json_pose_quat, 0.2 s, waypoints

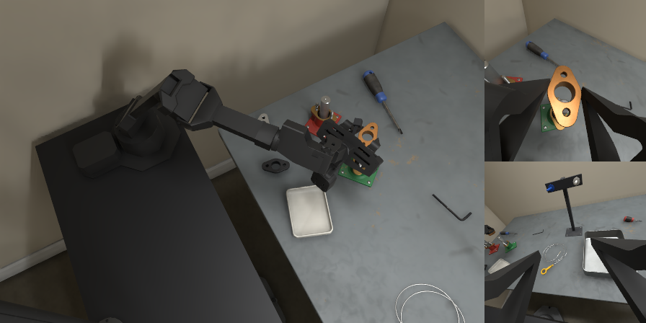R 262 -477 318, 88 22 -42, 24 -97 -1, 66. L 537 99 178, 76 25 -60, 30 -95 -1, 41. Camera 140 -240 1086, 11 42 -90, 89 -44 -9
{"right": {"position": [0.262, -0.477, 0.318], "rotation": [0.070, -0.837, -0.101, -0.534], "gripper": 0.066}, "left": {"position": [0.537, 0.099, 0.178], "rotation": [0.073, -0.884, -0.135, -0.441], "gripper": 0.041}}

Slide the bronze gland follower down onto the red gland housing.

{"right": {"rotation": [0.071, -0.837, -0.101, -0.533]}, "left": {"position": [0.544, 0.132, 0.196], "rotation": [0.012, -0.855, 0.034, -0.518], "gripper": 0.037}}
